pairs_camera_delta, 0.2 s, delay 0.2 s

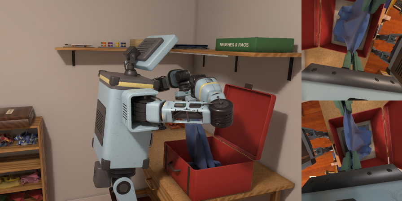R 244 83 1437, 0 88 47, 95 -16 28, 7. L 216 61 1554, 14 98 11, -94 16 -29, 6. Base. Camera 767, 2 -98 -21

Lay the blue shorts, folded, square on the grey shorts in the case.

R: position x=-30 y=+22 z=-6 rotation rx=-1.4 ry=-1.0 rz=+3.2 grip=-2 | L: position x=-30 y=+23 z=-5 rotation rx=-1.1 ry=-0.8 rz=+3.5 grip=+1 | base forward=+0 left=+0 turn_left=+0.0
